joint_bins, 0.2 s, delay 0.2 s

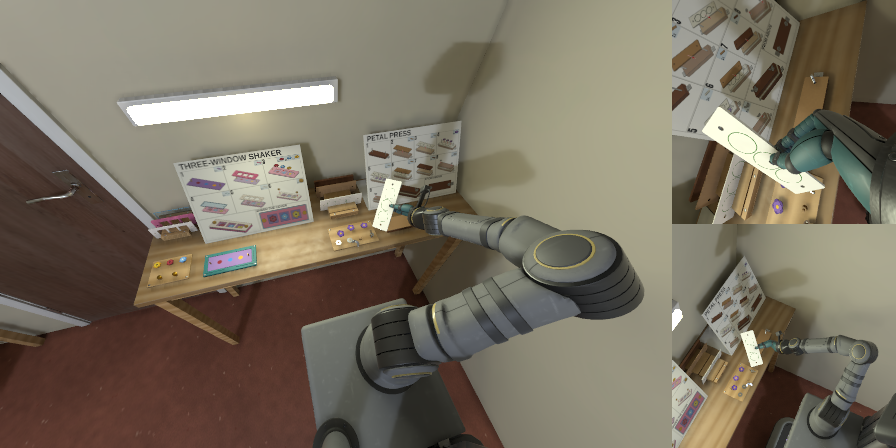R joints 101 43 65 127 31 -1 34, 471 -196 961, 80 51 -31, 17 -69 -70, 0, tips 13 32 104, 17 42 105, 4 45 105. Torso joints 577. Base. Camera 12 138 1542, 59 -16 -79, -26 -96 0

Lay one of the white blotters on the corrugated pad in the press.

127 134 121 123 139 131 139 0 128 128 128 128 128 128 128 128 128 128 128 128 128
